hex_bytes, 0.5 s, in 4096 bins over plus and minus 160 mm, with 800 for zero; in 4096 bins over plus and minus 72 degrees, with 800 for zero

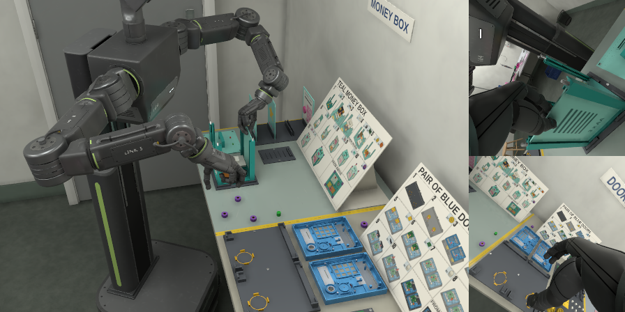R -42 779 985, 0 100 0, 98 0 19, 61, tips 13 2 104, 20 77 105, 5 76 105, -9 34 55, -18 33 50. L 30 930 1465, 1 93 -36, 98 7 20, 0, tips 12 -32 105, 20 -45 106, 5 -45 106, -8 -36 47, -18 -35 43. Base. Camera 1092, -1 58 82, 100 2 0

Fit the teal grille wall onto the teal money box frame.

8048027FF8008008003DA8008008008008008008008008008008008008008008008048027FF800800800D327FD8628028027947FF7FE7988048027FD81C7FC80D81E800800800
